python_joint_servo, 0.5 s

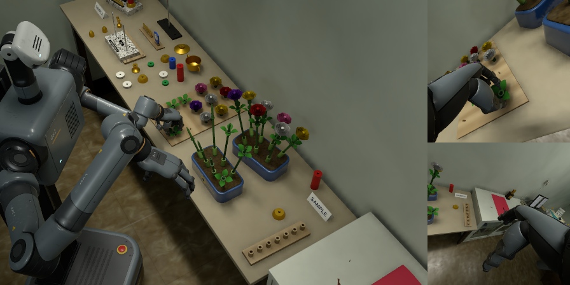R joints 68 74 -24 110 -103 100 -135, 500 -176 1260, 0 0 -100, 100 0 0, 96, tips 17 -13 122, 29 106 123, 6 107 125, -18 107 121. L joints -35 31 -8 122 -12 -66 70, 343 411 787, -1 0 -100, -67 -74 0, 10, tips 16 -28 123, 25 -65 124, 6 -44 70, -13 -40 61. Torso joints 696. Base. Camera 758 -931 2333, -12 64 -76, 98 19 1
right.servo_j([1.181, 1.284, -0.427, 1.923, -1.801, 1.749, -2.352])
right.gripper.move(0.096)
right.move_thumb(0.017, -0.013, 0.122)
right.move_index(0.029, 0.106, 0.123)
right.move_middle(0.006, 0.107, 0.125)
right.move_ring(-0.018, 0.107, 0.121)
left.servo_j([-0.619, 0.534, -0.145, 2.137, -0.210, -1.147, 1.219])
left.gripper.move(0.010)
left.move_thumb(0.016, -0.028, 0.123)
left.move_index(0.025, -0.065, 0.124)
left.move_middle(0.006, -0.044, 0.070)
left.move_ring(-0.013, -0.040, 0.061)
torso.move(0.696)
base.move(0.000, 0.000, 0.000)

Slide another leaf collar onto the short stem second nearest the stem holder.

right.servo_j([1.181, 1.283, -0.427, 1.921, -1.802, 1.748, -2.353])
left.servo_j([-0.592, 0.544, -0.128, 2.211, -0.174, -1.242, 1.187])
left.gripper.move(0.000)
left.move_thumb(0.018, -0.037, 0.121)
left.move_index(0.024, -0.056, 0.121)
left.move_middle(0.006, -0.044, 0.064)
left.move_ring(-0.013, -0.041, 0.057)
